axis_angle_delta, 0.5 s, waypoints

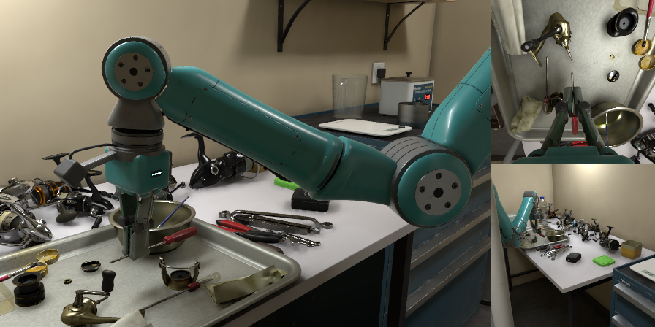R 709 503 65, 6 4 -100, 99 14 7, 2. Camera 199 799 327, 69 -68 -25, -70 -71 0

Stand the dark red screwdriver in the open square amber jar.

position: 0.3 -2.8 8.4; rotation: 0.97 -0.24 0.07 16.2; gripper: 0.0
